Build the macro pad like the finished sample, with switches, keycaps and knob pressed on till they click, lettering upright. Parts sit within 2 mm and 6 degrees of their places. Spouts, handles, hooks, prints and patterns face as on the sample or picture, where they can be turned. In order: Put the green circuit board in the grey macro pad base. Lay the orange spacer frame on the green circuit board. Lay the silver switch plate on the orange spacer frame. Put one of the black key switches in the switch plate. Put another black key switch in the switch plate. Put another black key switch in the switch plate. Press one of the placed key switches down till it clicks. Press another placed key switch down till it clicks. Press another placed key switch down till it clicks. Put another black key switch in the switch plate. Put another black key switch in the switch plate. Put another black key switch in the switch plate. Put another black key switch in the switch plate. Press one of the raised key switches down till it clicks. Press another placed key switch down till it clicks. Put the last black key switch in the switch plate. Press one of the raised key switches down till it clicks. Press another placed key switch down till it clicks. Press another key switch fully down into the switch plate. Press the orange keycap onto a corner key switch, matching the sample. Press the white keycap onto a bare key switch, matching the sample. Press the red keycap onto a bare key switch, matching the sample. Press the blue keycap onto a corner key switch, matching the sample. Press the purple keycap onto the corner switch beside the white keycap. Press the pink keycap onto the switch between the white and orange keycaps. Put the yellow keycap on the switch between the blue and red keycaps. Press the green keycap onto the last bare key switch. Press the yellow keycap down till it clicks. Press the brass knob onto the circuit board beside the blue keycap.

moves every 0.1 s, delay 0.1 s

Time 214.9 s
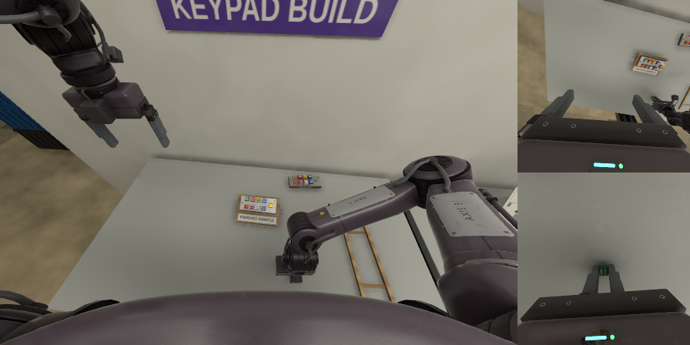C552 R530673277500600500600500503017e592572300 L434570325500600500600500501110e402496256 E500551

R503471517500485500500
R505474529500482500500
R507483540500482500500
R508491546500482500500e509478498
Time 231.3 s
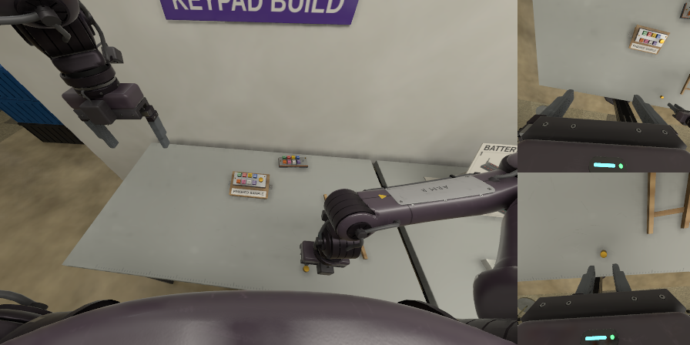C552 R544649279500600500600500492032e613556288 L434570324500600500600500501110e402496255 E500551

hold
hold
hold
hold
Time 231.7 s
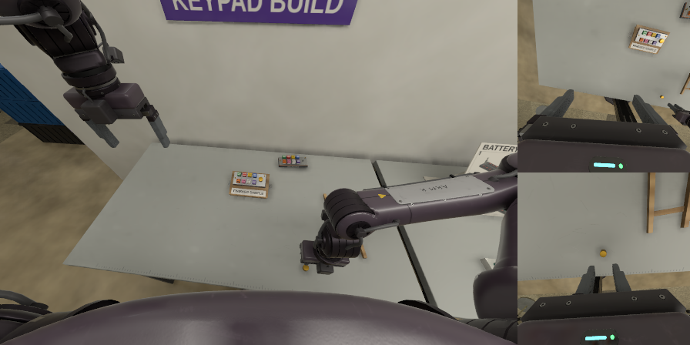C552 R544649279500600500600500492032e613556288 L434570325500600499600500501110e402496256 E500551

hold
R500501498
R500503499
R500504500
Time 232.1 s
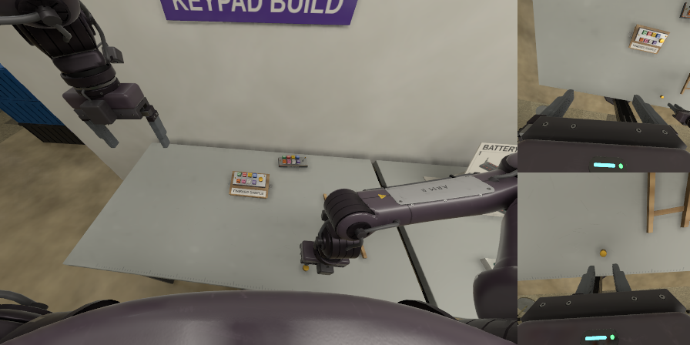C552 R544649279500600500600500492032e613556288 L434570325500600500600500501110e402496256 E500551

R500504500
R500504499
R500504499
R500505499
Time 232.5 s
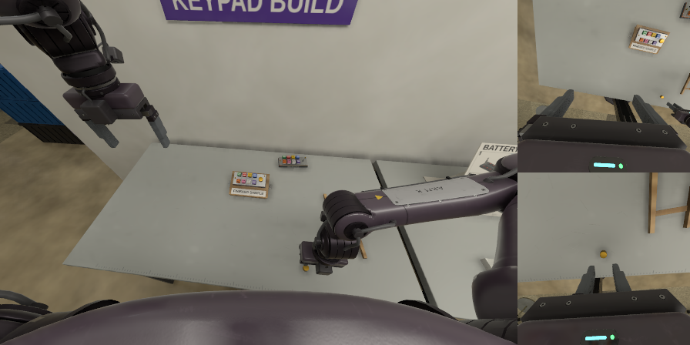C552 R544651279500600500600500492032e613557288 L434570325500600500600500501110e402496256 E500551

R500505499
R500505499
R500506500
R500506500
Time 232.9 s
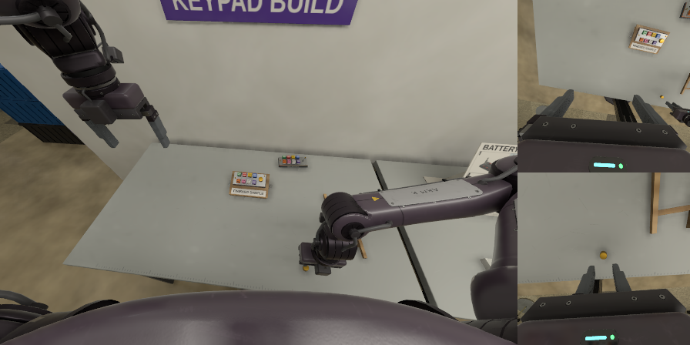C552 R544653279500600500600500492032e612559288 L434570325500600500600500501110e402496256 E500551

R500507499
R500507498
R500507499
R500508500
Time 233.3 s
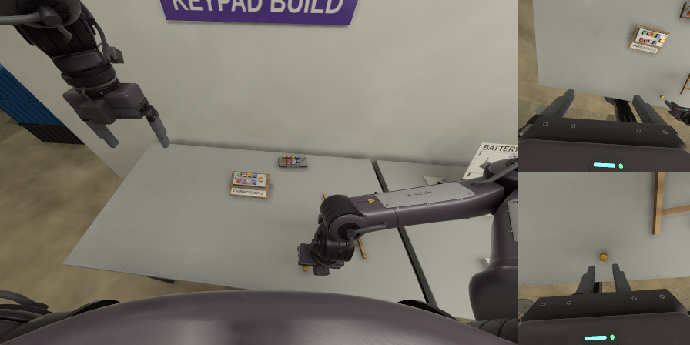C552 R544657279500600500600500492032e612561288 L434570325500600500600500501110e402496256 E500551

R500508499
R500507499
R500507500500504500500
R500508500500508500500
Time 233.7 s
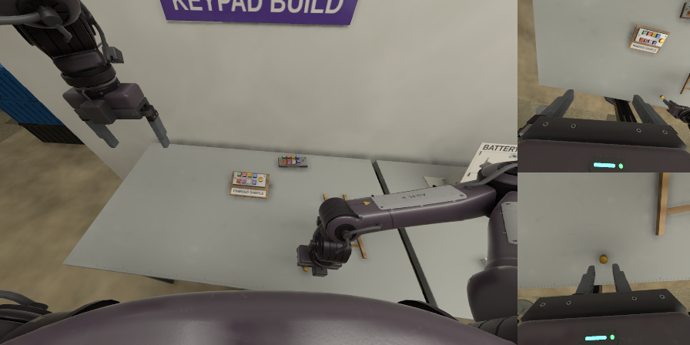C552 R544660280500600500600500492032e612563288 L434570325500600500600500501110e402496256 E500551

R500507499500512500500
R500507499500516500500
R500506499500517500500
R500506500501517500500
